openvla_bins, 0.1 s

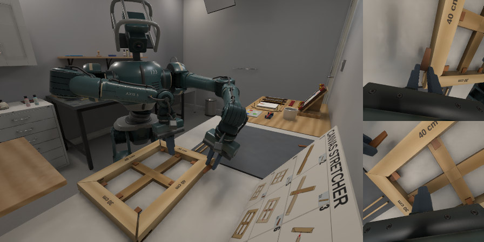R -39 117 659, 10 95 30, -85 24 -47, 0. L 110 156 618, -23 84 49, -74 -48 47, 18. Base. Camera 422, 0 -94 -35

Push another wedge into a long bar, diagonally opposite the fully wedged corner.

118 129 125 127 144 129 0 117 125 124 123 145 136 0 128 128 128
